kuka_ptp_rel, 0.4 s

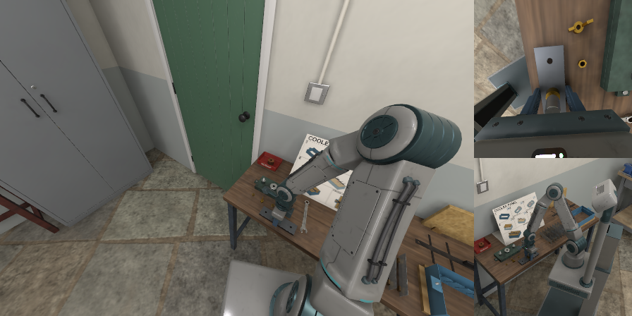R joints 22 31 34 139 -49 22 -11, 382 50 15, 0 1 -100, 91 -41 0, 48. Torso joints 493. Base. Camera 6 166 710, 72 14 -67, 19 -98 0

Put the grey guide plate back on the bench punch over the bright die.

PTP_REL {A1 2.64, A2 -1.63, A3 3.17, A4 -0.08, A5 3.03, A6 1.99, A7 -2.69}
GRIP(37.8)
